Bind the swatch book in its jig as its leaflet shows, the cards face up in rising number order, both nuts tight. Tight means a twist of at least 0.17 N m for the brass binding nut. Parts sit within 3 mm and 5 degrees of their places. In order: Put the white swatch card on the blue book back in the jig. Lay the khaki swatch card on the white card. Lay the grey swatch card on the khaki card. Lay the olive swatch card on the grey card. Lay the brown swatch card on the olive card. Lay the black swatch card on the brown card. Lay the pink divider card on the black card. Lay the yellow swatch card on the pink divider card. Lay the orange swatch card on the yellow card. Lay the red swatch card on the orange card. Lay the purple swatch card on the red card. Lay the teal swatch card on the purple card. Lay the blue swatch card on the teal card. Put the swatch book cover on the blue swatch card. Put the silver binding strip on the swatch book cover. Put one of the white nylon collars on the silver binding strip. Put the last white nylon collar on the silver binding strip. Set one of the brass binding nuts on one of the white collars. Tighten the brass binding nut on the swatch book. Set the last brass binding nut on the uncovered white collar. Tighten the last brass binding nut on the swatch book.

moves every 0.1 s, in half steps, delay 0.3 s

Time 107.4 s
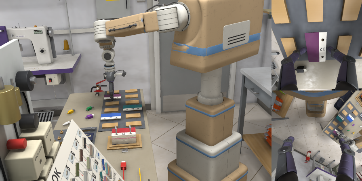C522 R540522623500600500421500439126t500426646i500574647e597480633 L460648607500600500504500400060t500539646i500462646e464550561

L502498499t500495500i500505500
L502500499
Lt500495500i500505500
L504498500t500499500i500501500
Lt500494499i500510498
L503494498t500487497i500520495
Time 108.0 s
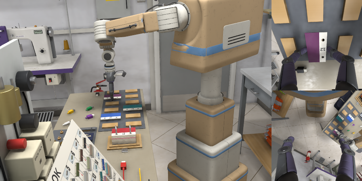C522 R540522623500600500421500439126t500426646i500574647e597480633 L460649607500600500504500400054t500535646i500465647e464551561

L504472495t500483496i500525493
L505448488i500524494
L509432460t500482496i500525494
L516434428
L520452400
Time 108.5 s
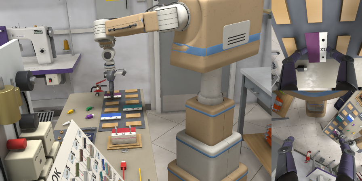C522 R539522623500600500421500439126t500426646i500574647e597480633 L460645607500600500504500400050t500534646i500467646e463550560

L524470382
L527478375e492482387
L528480370
L528480370
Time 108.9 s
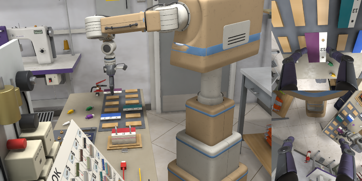C522 R540522623500600500421500439126t500426646i500574647e597480633 L463634590499600501504501400050t500533646i500467646e458543544

L527480371
L527480371
L526480374
L528480373
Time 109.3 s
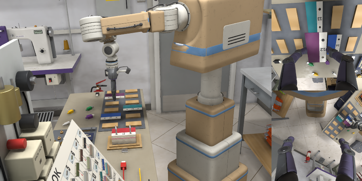C522 R540522623500600500421500439126t500426646i500574647e597480634 L468630563499600501504501400050t500533646i500467646e458540518

L529482374
Re495504499 L529484374499502498500e605468390
L528486373e614442410
L523488373e618432429
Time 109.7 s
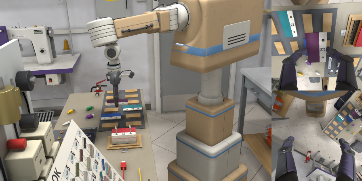C522 R540522623500600500421500439126t500426646i500574647e597480634 L473626536500600501504501400050t500533646i500467646e471539490

L522492378498500501500e615452447
L521500397e594476466
L518510420e570492478
L511516452
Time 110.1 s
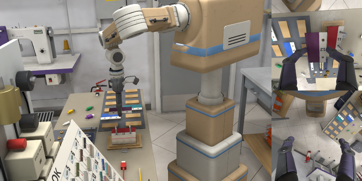C522 R540522623500600500421500439126t500426646i500574647e597481634 L478624509500600501503501400050t500533646i500467646e496528469

L506516478
L503508494
L503502501
hold
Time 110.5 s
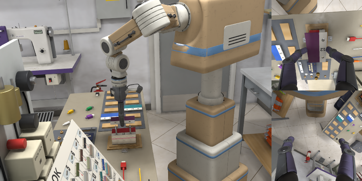C522 R540522623500600500421500439126t500426646i500574647e597481634 L481627494500600500503500400050t500533646i500467646e512525463

hold
hold
L502498499498500501500
hold
L503500501
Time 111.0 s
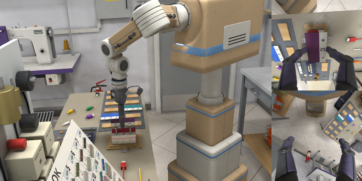C522 R540522623500600500421500439126t500426646i500574647e597481634 L481628494500600500503500400050t500533646i500467646e512526463

L503502501
L503504501
L504506500
L503510498
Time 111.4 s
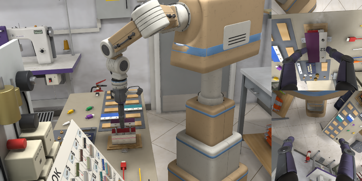C522 R540522623500600500421500439126t500426646i500574647e597481634 L481629494500600499503499400050t500533646i500467646e512526463

L502514499
L503524501
L503530501
L503526501
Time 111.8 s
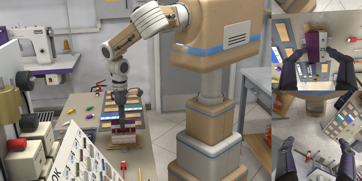C522 R540522623500600500421500439126t500426646i500574647e597481634 L481631493500600499503499400050t500533646i500467646e511528463

L502518499
L503508498
hold
hold
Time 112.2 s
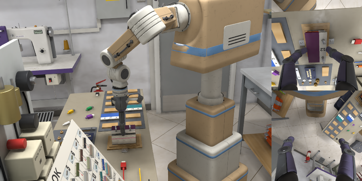C522 R540522623500600500421500439126t500426646i500574647e597481634 L481637494500600499503499400050t500533646i500467646e508531464

L503496501
Lt500487497i500519495
Lt500496499i500507499
L503496501t500501500i500499500
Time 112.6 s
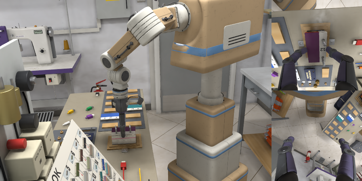C522 R540522623500600500421500439126t500426646i500574647e597481634 L481638493500600499503499400050t500533646i500467646e508532464

Lt500503500i500497500
Lt500504500i500496500
hold
L502490499
L502472499
L503454505e511480498
L503448533e493484504
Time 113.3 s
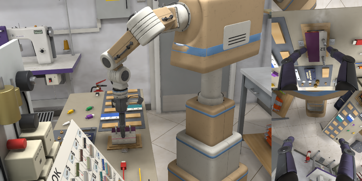C522 R540522623500600500421500439126t500426646i500574647e597481634 L481638494500600499503499400058t500538646i500463646e508532464

L501456564e460492514
L498492596e412518533
L498526615
L499540626
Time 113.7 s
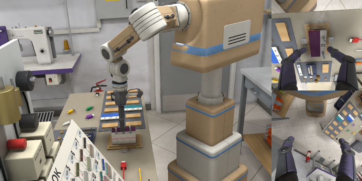C522 R540522623500600500421500439126t500426646i500574647e597480634 L481630496499600499503499400060t500538646i500462646e509528464

L502538626502498499500
L511528630
L519514628
L528498627
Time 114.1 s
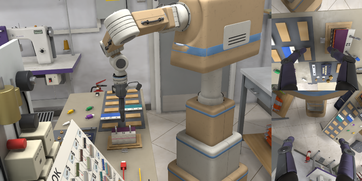C522 R539522623500600500421500439126t500426646i500574647e597481634 L480633519500600499503499400060t500538646i500462646e485534475

L534490626e440528655
L534498610e462518641
L531514593
L522524561
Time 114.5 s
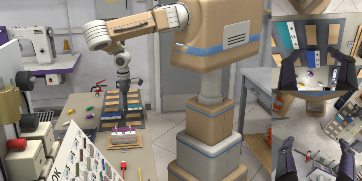C522 R540522623500600500421500439126t500426646i500574647e597480634 L483638547500600500504500400060t500538646i500462646e463544505

L512526532
L506516510
L502506503
hold
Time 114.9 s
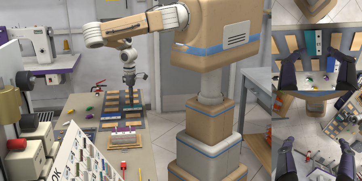C522 R540522624500600500421500439126t500426646i500574647e597480633 L488640567500600499504499400060t500538646i500462646e458549530

hold
hold
hold
L503506498
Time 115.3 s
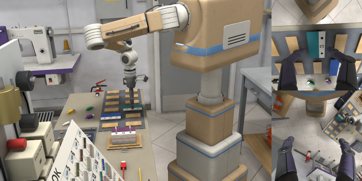C522 R540522623500600500421500439126t500426646i500574647e597480633 L488643568500600500504500400060t500538646i500462646e458551532

L503518498
L504520500
L504514500
L503508501
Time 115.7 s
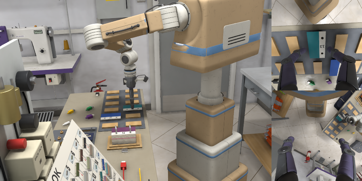C522 R540522623500600500421500439126t500426646i500574647e597480634 L488644568500600500504500400060t500538646i500462646e458551532

L503504498
L503500498
hold
hold
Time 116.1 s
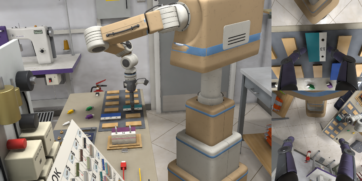C522 R540522623500600500421500439126t500426646i500574647e597480633 L489648568500600500504500400060t500538646i500462646e459553533

L503498501t500495500i500505500
L502500503501498502500
hold
Lt500499500i500501500
Lt500494499i500510498
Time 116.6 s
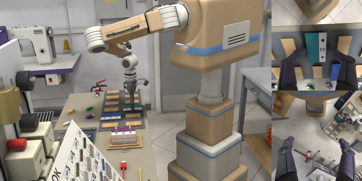C522 R540522623500600500421500439126t500426646i500574647e597480633 L489648568500600500504500400058t500538646i500463646e459554532

L502494499t500487498i500520496
L503474498t500483496i500525493
L503446498i500524494
L501418497t500482496i500525494e488436500
L492404491e490418492
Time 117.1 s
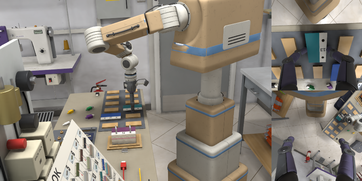C522 R540522623500600500421500439126t500426646i500574647e597480633 L488648568499600500505500400051t500534646i500466646e459554533

L461430469e498436441
L428464447
L408502433
L406526430
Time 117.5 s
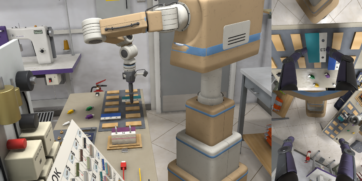C522 R540522623500600500421500439126t500426646i500574647e597480634 L488634568499600501505501400050t500533646i500467646e457542531

L409532423498502501500
L425524414
L466506402
L514486392
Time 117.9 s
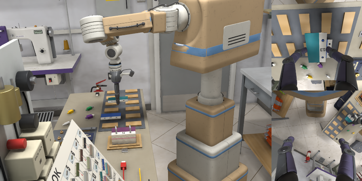C522 R539522623500600500421500439126t500426646i500574647e597481633 L469632555500600501505501400050t500533646i500467646e461540508

L557466404
Re491504501 L584456418e580482414
L590456424500500500500e587458426
L583458417e597434432
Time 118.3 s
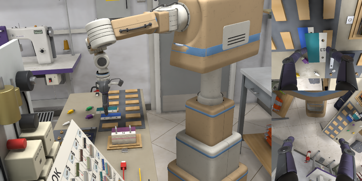C522 R539522623500600500421500439126t500426646i500574647e597481634 L461635535500600500504500400050t500533646i500467646e472540489

L555470403
L529482391
L510498399
L501510418
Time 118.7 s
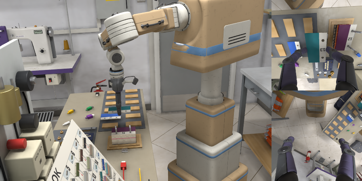C522 R540522623500600500421500439126t500426646i500574647e597480634 L478626517499600501504501400050t500533646i500467646e492532471

L498516453
L499514482
L500508496
hold
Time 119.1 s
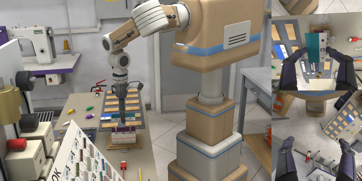C522 R540522623500600500421500439126t500426646i500574647e597481634 L481625496500600501504501400050t500533646i500467646e512526463

L503498501
hold
hold
L503498498498500501500
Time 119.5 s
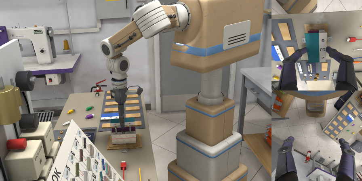C522 R540522623500600500421500439126t500426646i500574647e597481634 L481628494500600501504501400050t500533646i500467646e513527463

L503500498497502502500
L503502498
L504504500
L503504501
L503504501e499512498
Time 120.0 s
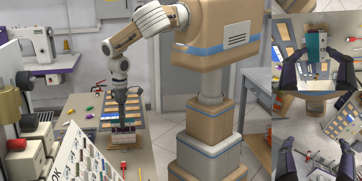C522 R540522623500600500421500439126t500426646i500574647e597481634 L481628493499600499503499400050t500533646i500467646e512527463

L502508499
L503514498
L503520501
L503526501
